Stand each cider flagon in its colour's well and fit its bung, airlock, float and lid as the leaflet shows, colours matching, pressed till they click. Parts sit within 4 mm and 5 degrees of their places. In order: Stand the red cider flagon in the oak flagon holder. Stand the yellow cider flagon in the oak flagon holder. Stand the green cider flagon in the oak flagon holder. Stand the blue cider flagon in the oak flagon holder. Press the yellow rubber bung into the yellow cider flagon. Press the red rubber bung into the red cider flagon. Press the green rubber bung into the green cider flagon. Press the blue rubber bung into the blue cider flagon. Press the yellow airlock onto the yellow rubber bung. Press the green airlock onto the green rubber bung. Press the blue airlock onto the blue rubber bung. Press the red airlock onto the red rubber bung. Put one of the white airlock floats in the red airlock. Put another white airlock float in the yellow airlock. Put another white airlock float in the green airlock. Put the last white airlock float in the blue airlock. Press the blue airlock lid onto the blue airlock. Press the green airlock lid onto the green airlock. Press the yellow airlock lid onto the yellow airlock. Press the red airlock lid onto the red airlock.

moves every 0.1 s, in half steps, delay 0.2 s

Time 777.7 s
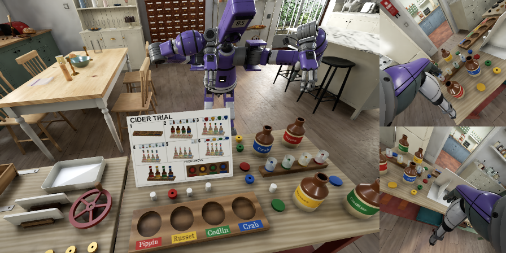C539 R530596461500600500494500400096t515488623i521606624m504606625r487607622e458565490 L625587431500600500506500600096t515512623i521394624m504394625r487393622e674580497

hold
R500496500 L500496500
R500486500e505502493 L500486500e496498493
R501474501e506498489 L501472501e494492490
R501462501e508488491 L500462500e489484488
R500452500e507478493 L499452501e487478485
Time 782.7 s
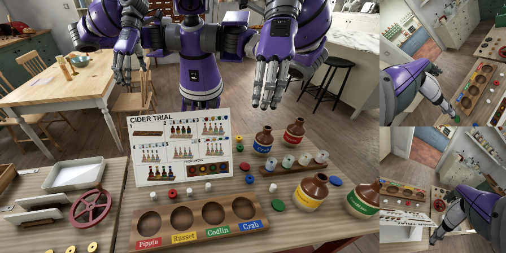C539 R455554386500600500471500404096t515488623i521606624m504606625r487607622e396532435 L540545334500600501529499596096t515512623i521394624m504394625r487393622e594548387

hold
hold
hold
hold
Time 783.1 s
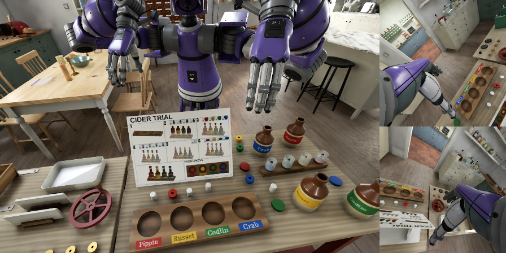C539 R454553386500600500471500404096t515488623i521606624m504606625r487607622e395532434 L539545334500600500530500596096t515512623i521394624m504394625r487393622e593548385

hold
hold
hold
hold
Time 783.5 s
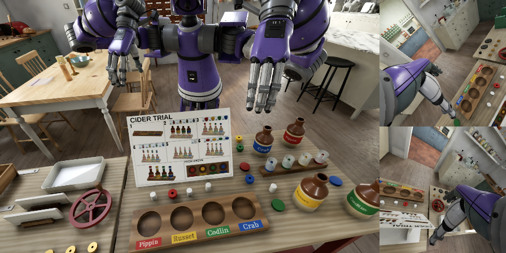C539 R454554385500600500471500404096t515488623i521606624m504606625r487607622e395532434 L539545334500600500530500596096t515512623i521394624m504394625r487393622e593548385

Lr500502501
Li501500500m501500500r500525500
Li502500500m502500500r501555484
Li502500500r502559458
Lr502536446
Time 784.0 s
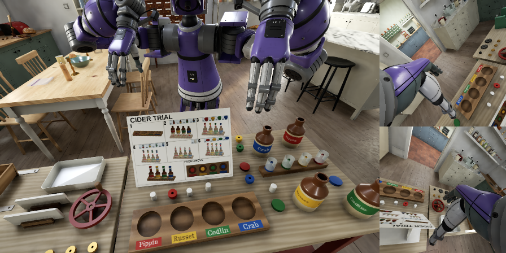C539 R454554385500600500471500404096t515488623i521606624m504606625r487607622e395532434 L539545333500600500530500596096t515512623i522395624m505394625r488424620e593548385

Lr501510465
Lr501501485
Lr501500496
R497500500 L501502501t500497501i501506501m500503500
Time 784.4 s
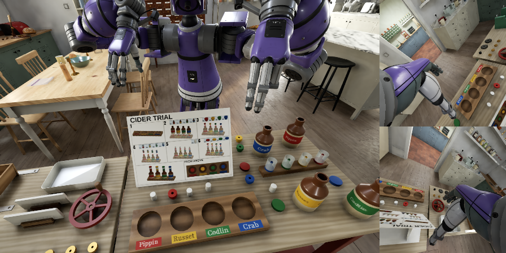C539 R454554385500600500471500404096t515488623i521606624m504606625r487607622e395532434 L539545334500600500530500596096t515512623i523394624m506394625r490459568e593548385

R487502498500496500500 L510506505500504500500t500491501i501512501m500509500r500500499
R475504498500494500500e478498533 L521514511500508500500t500488501i500514501m500512500e534498523
R459506496500490500500e470496551 L533524519500512500500t500488500i500512500m500512500e554498540
R442506495500488500500e465508560 L546530528500516500500t500489500i500511500m500512500
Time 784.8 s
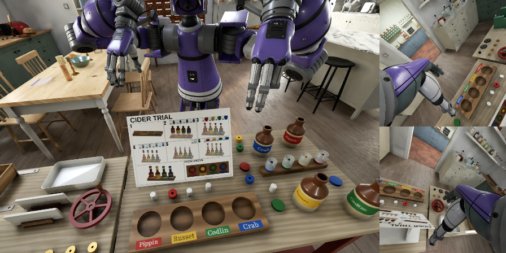C539 R451554385500600500473500404096t515488623i521606624m504606625r487607622e393532437 L541547334500600500532500595084t515504624i524406626m506402625r490460566e596548387

R425508491500486500500e462522569 L559542536500522500500t500487500i500510500m500512500
R409510487500486500500 L570552542500526500500t500493500i500504500m500510500
R395510487500490500500 L578562551501528501500t500495500i500503500m500505500
R385508487499494501500 L583566560501530501500t500499500m501500500
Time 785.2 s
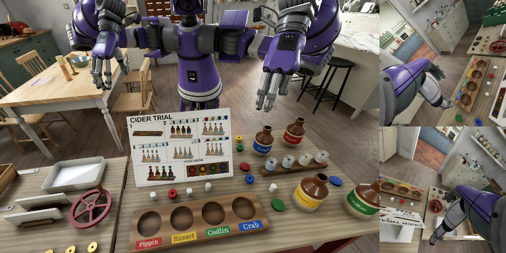C539 R436556383500600501482501402096t515488623i521606624m504606625r487607622e385536451 L553555342500600500546500589057t515490624i524419626m506417625r490460566e612549403

R379506487 L584568565500532500500t500489499i499506499m500504499r500500498e565388661
R376504487500504500500 L582568566500530500500t500498500i500501500m500502500r500501500
R372502488500514500500 L585570566501528501500t500493500i500504500m500505500r500500499
R374502491499520501500 L585572569501526501500t500503500i500498500m500499500r500500501
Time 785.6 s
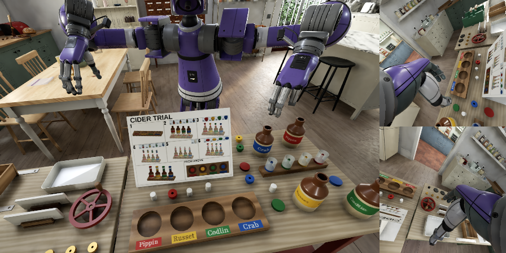C539 R411557380500600500484501401096t515488623i521606624m504606625r487607622e381539464 L569569355501600500565500576046t515483624i523422625m506421625r490460565e626530434

R385502497499520501500 L583570573501524501500i500498500m500499500
R396502504499520501500 L583570576500522500500
R414504509499516501500 L580566576500520500500
R431506510501512501500 L580564578501518499500
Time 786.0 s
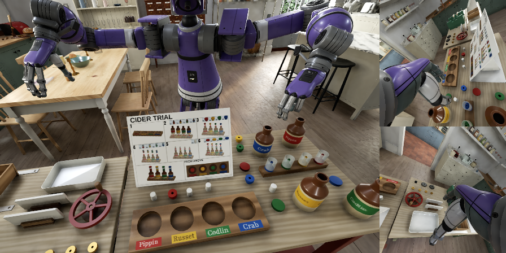C539 R387558379501600500471500404096t515488623i521606624m504606625r487607622e380540470 L587584370500600500577500564050t515485624i524420625m506421625r490460566e626524453

R451508508501508501500 L582562580501516499500
R470506505 L582560577501514499500
R484504503 L583558579501512499500
L582554577501510499500
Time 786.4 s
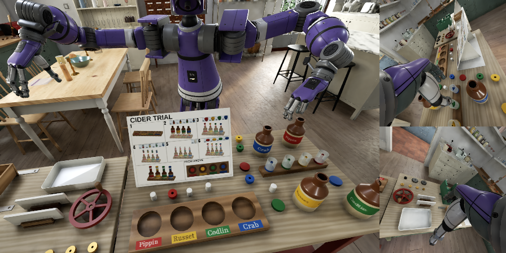C539 R376559381500600500465500406096t515488623i521606624m504606625r487607622e380541472 L604597386500600500584501555051t515486624i524420625m506421625r490460566e625527466

L579546571
L575542567501504499500
L566536556501504499500
L553528544
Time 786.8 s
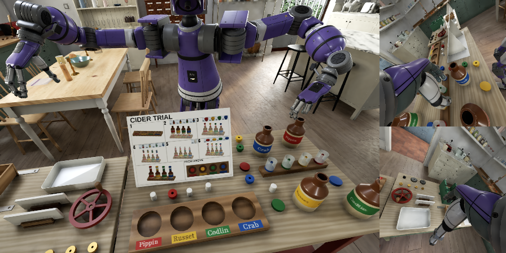C539 R375559381500600500465500406096t515488623i521606624m504606625r487607622e380541473 L621608402500600500586500551051t515486624i524420625m506421625r490460566e624531475

L538518531
L526512520
L514506509
hold
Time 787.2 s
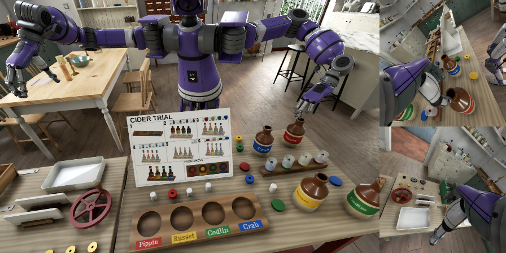C539 R375559381500600500465500406096t515488623i521606624m504606625r487607622e380541473 L629612409500600500587500550051t515486624i524420625m506421625r490460566e623534477

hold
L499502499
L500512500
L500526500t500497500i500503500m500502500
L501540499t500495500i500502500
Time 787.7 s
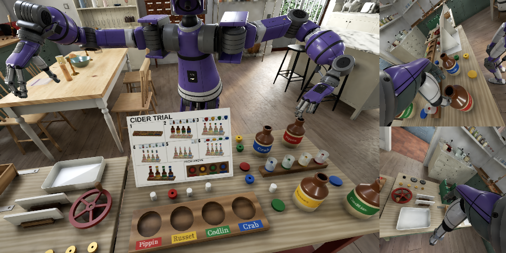C539 R375559381500600500465500406096t515488623i521606624m504606625r487607622e380541473 L630613409500600500587500550051t515486624i524420625m506421625r490460566e623534477

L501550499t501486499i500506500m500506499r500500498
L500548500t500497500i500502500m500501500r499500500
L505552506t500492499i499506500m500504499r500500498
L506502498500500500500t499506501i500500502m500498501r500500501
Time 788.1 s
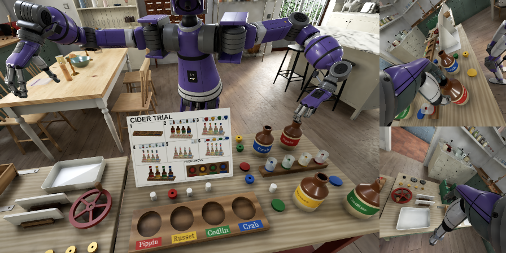C539 R374559382500600500465500406096t515488623i521606624m504606625r487607622e380541473 L629618408498600499587502550038t516477624i524423624m506425624r490460565e624538475

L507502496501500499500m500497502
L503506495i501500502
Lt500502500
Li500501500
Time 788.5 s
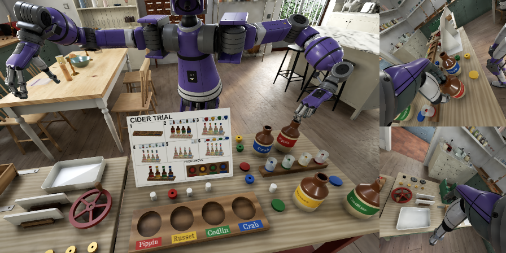C539 R375559381500600500465500406096t515488623i521606624m504606625r487607622e380541473 L630619408495600499586505550042t515481625i524424626m506424625r490460566e625539475

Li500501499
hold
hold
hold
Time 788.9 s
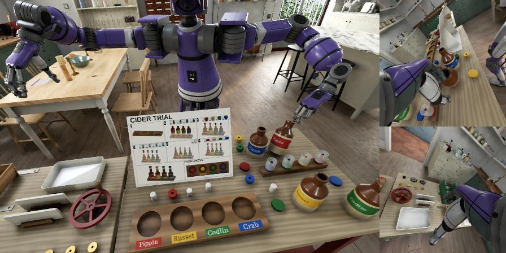C539 R375559381500600500465500406096t515488623i521606624m504606625r487607622e380541473 L629619408497600499587503550043t515482624i524425626m506424626r490460566e624538475

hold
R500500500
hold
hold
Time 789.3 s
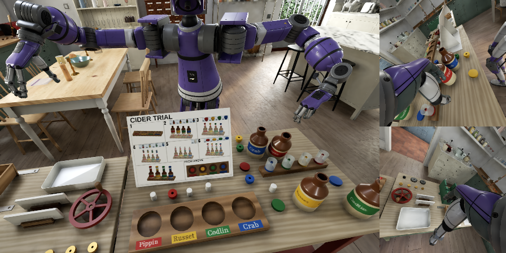C539 R375559381500600500465500406096t515488623i521606624m504606625r487607622e380541473 L629619408497600499587503550043t515482624i524425625m506424626r490460566e624538475

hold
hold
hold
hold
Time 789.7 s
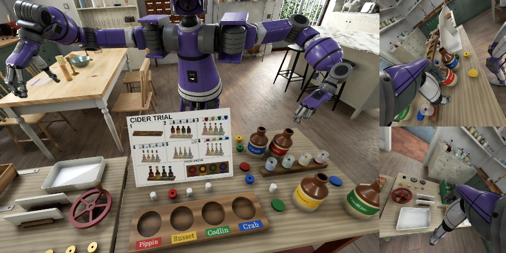C539 R375559381500600500465500406096t515488623i521606624m504606625r487607622e380541473 L629619408497600499587503550043t515482624i524425625m506424626r490460566e624538475

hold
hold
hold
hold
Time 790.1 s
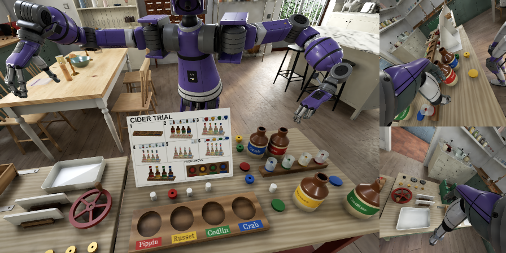C539 R375559381500600500465500406096t515488623i521606624m504606625r487607622e380541473 L629619408497600499587503550043t515482624i524425625m506424626r490460566e624538475

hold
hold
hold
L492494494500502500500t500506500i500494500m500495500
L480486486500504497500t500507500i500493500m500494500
